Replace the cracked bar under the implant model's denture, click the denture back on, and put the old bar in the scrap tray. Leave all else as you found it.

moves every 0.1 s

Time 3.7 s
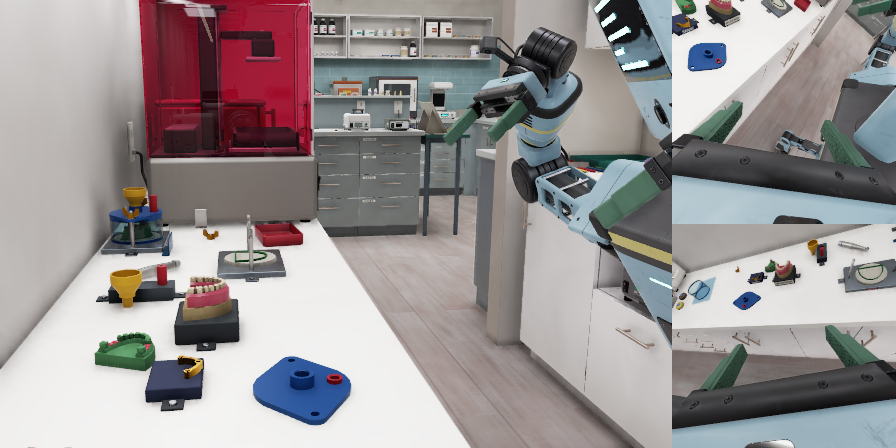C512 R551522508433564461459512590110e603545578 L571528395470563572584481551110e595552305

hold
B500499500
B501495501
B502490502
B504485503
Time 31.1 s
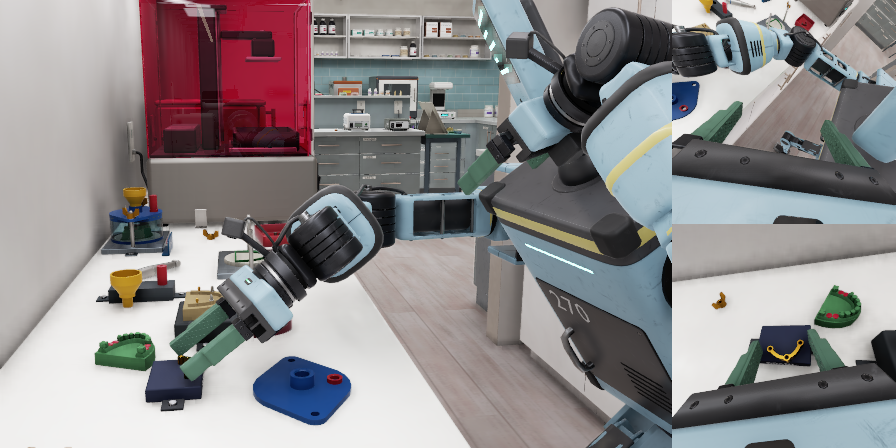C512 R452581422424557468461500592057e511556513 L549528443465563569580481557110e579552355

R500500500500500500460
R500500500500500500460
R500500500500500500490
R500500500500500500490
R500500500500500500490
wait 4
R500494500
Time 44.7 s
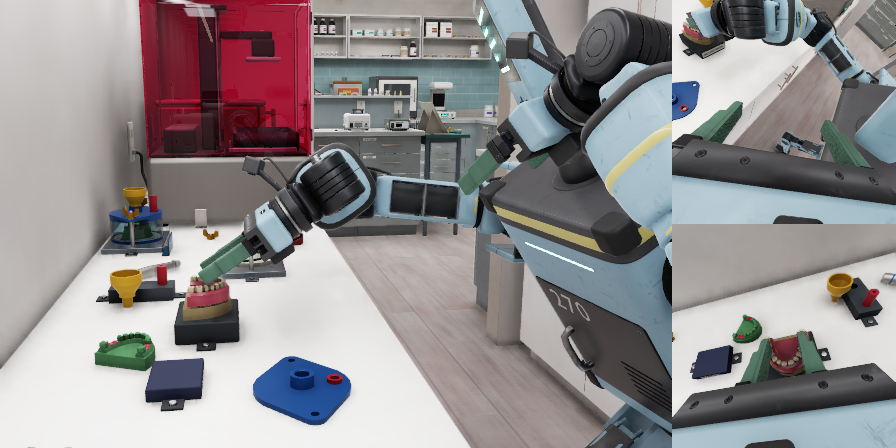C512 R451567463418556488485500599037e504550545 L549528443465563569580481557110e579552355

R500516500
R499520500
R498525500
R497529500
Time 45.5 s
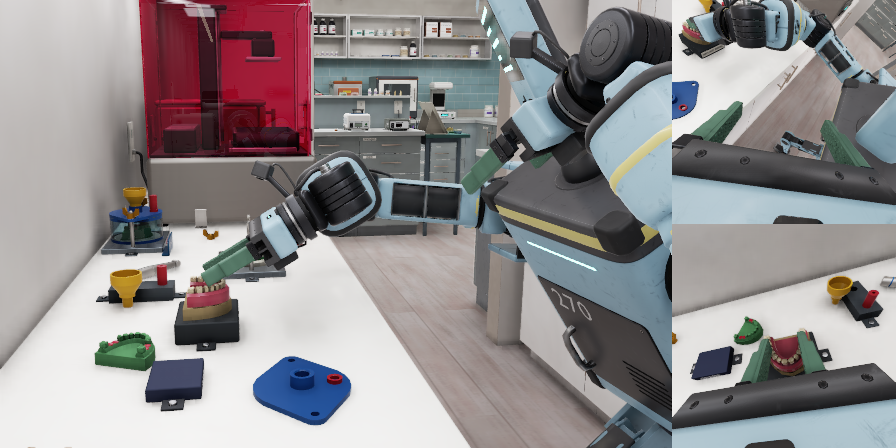C512 R452567463415551487485500599037e504551545 L550528443465563569580481557110e579552355

R496526500
R496521500e500501501
R497512500
R498503501
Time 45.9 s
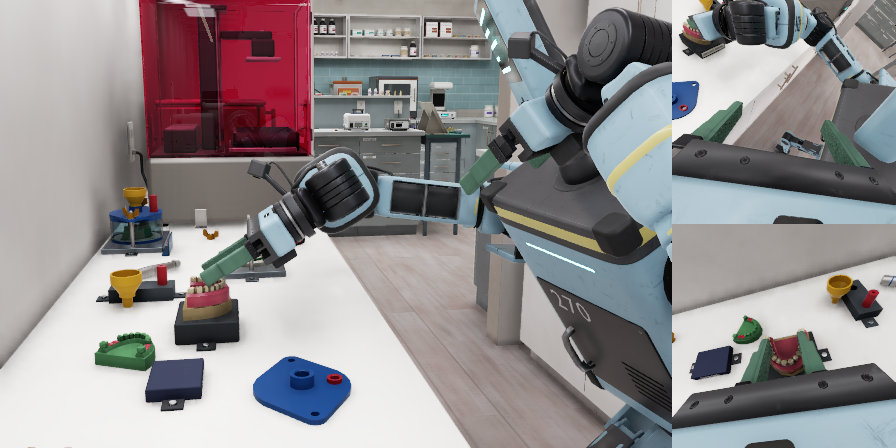C512 R452567463417554488485500599037e504550545 L549528443465563569580481557110e579552355

R498497500
R499494500500500497540
R500493500500500499540
R501497500500500499536
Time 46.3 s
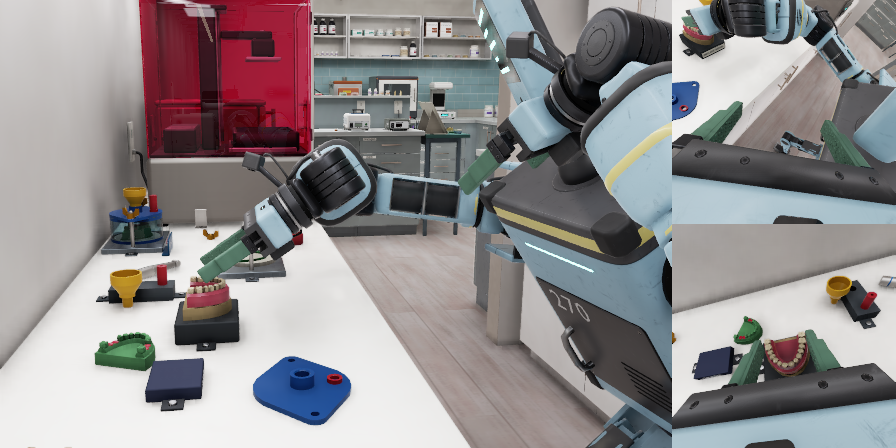C512 R451565464418556488485500599066e505548545 L549528443465563569580481557110e579552355

hold
hold
hold
R499501500
R498504499
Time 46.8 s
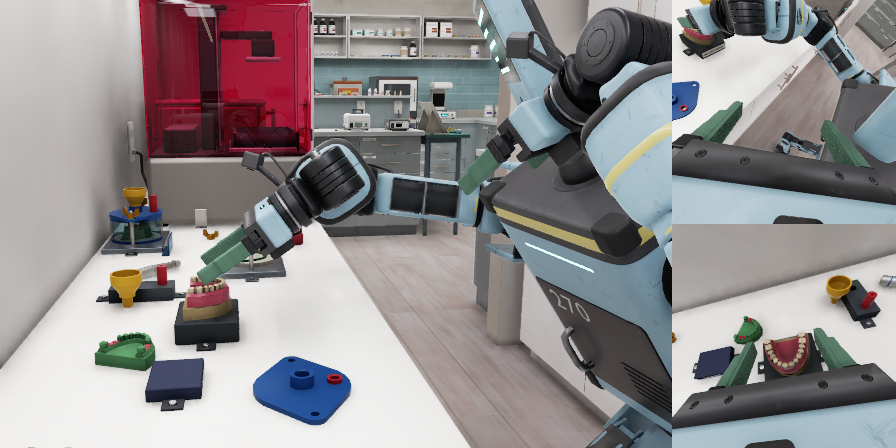C512 R451565464419557488485500599080e505548545 L549528443465563569580481557110e579552355

R496507499
R495510499
R494512500
R496512500
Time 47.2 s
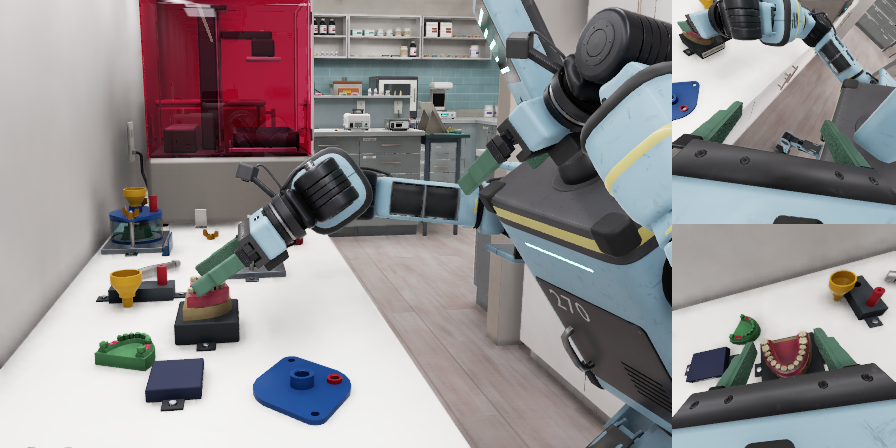C512 R449570463419557488485500599080e504550544 L549528443465563569580481557110e579552355

R498509500
hold
hold
R500500500500500500460
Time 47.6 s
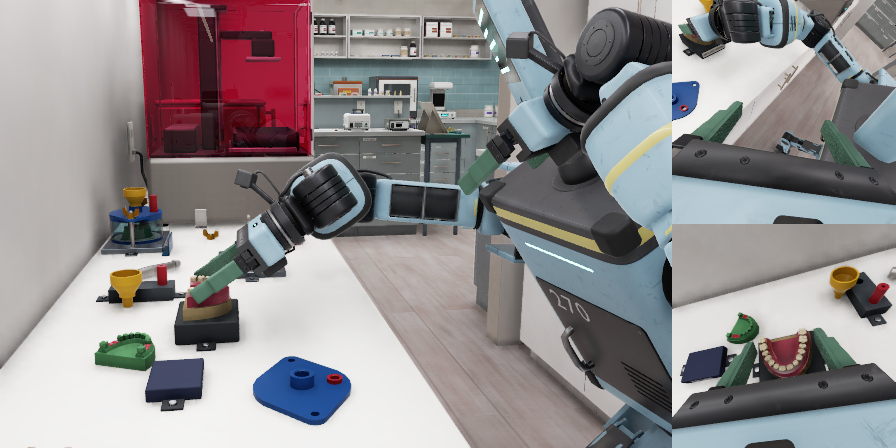C512 R449572463419557488485500599079e504551544 L549528443465563569580481557110e579552355

R500500500500500500460
R500500500500500500460
R500500501500500500490
R500500501500500500490
R500500501500500500490
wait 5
R500499501
R500498501
hold
R500497501
hold
hold
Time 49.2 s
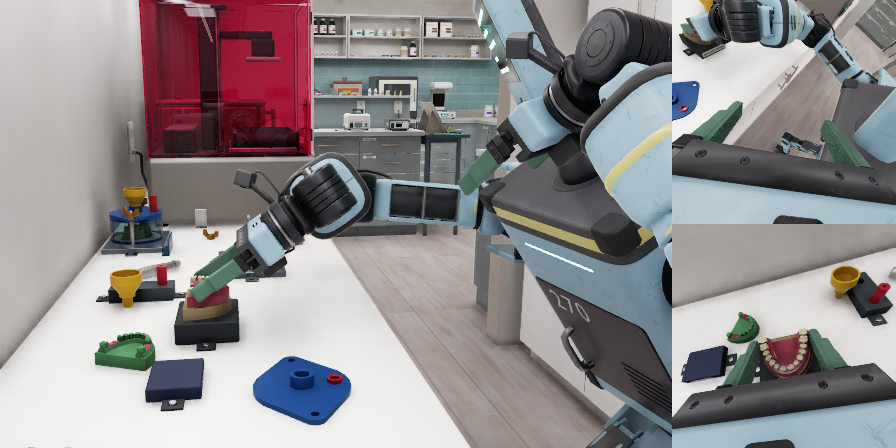C512 R449572463419557488485500599068e504551544 L549528443465563569580481557110e579552355

R500497501500500501518
hold
hold
hold
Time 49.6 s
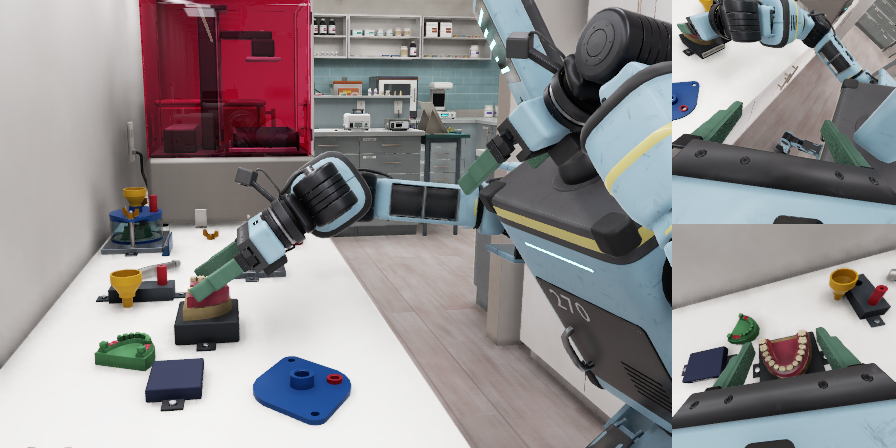C512 R449571463418557488485500599086e504551545 L549528443465563569580481557110e579552355

R500497500
R500491500
R504480500
R511468501
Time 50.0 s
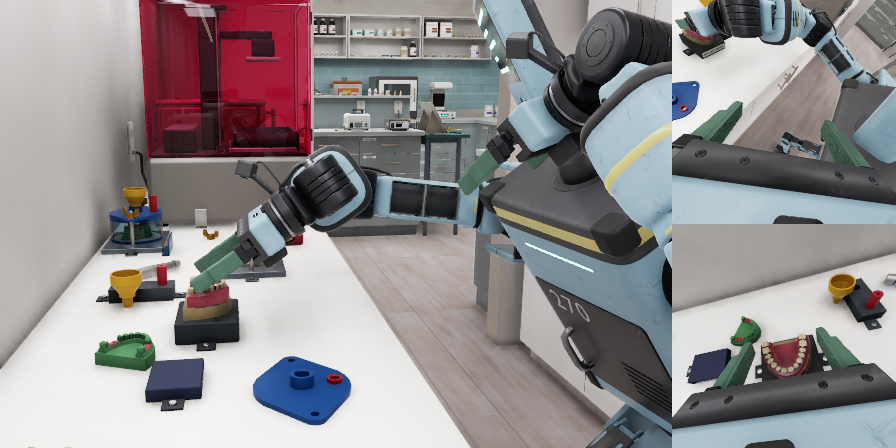C512 R449566463418556488485500599086e505549544 L549528443465563569580481557110e579552355

R519462502
R525463504
R525470504
R518480503
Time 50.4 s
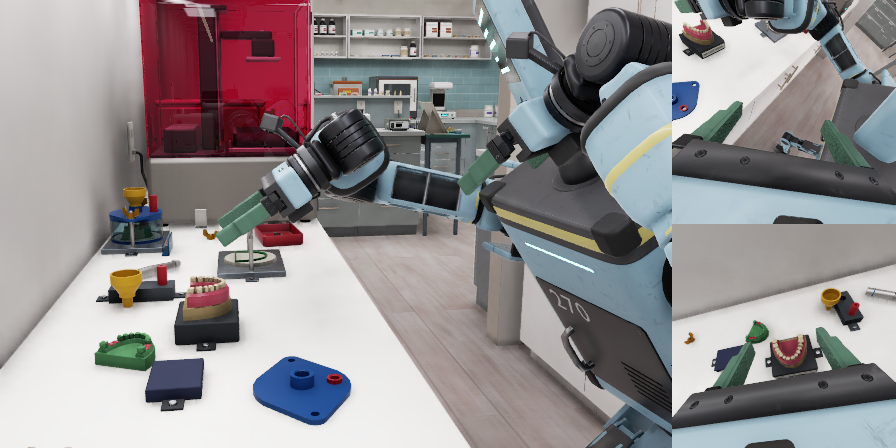C512 R459551465418556488485500599086e506541545 L549528443465563569580481557110e579552355

R509491501
R503496500
hold
hold
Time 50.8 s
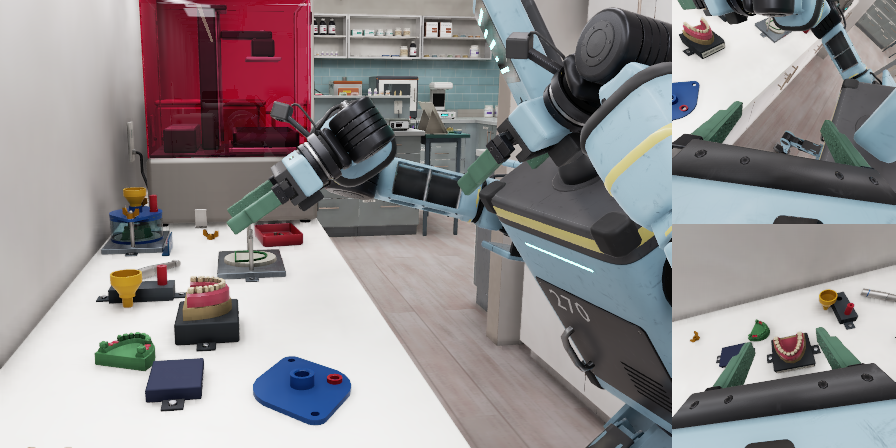C512 R461548465418557488485500599086e506539545 L549528443465563569580481557110e579552355

hold
hold
hold
hold
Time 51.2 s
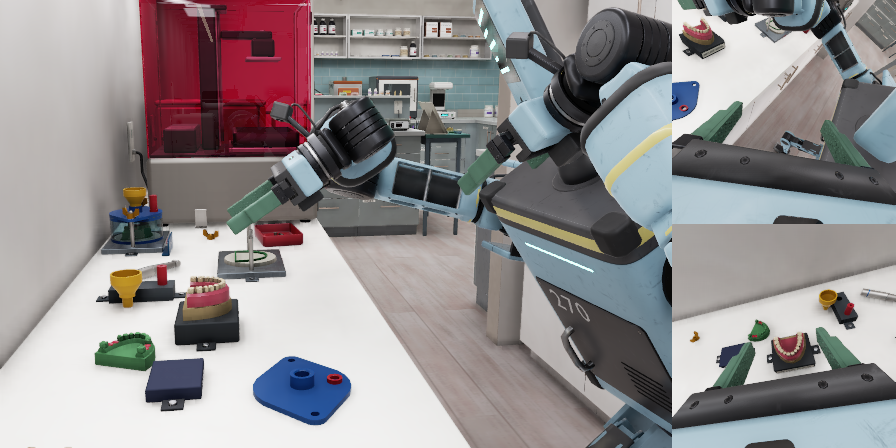C512 R461548465418557488485500599086e506539545 L549528443465563569580481557110e579552355

hold
hold
hold
hold
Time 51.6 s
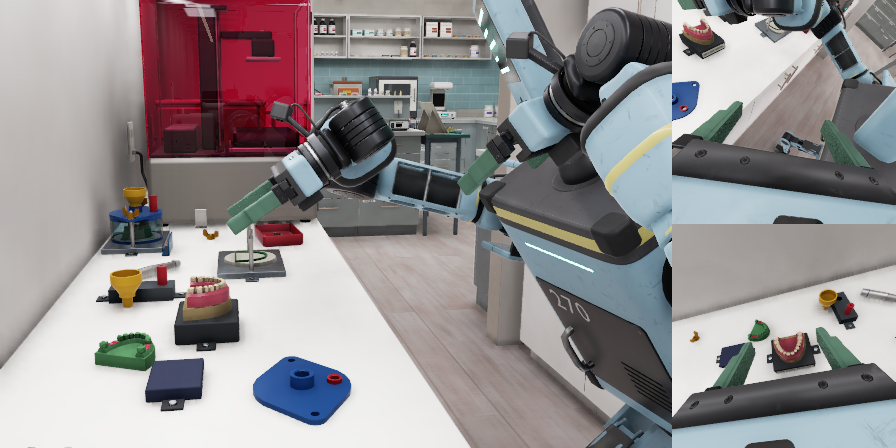C512 R461548465418557488485500599086e506539545 L549528443465563569580481557110e579552355

done
